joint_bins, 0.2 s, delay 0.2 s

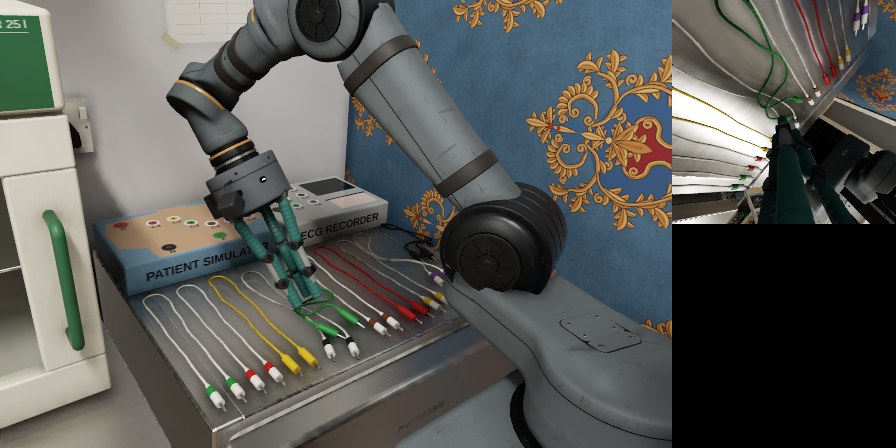R joints 14 -35 38 89 -36 100 -8, 462 35 61, -45 -26 -85, 6 -96 26, 20. Torso joints 698. Camera -55 392 451, 72 -56 -41, -60 -80 5

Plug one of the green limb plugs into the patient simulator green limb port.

131 125 126 134 132 121 131 39 128
